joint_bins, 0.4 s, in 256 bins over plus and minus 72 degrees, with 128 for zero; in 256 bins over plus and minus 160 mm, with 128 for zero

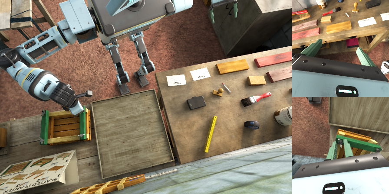R joints 99 85 -57 122 -86 100 -61, 392 -420 129, -2 1 -100, 99 15 -2, 22. L joints -7 28 90 137 97 -87 132, 255 520 183, 81 -11 -58, -39 -84 -39, 110. Torso joints 319. Base. Camera 730 -250 964, -28 17 -94, 44 90 3

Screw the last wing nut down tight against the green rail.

130 129 131 129 130 131 128 50 128 128 128 128 128 128 128 255 128 128 128 128
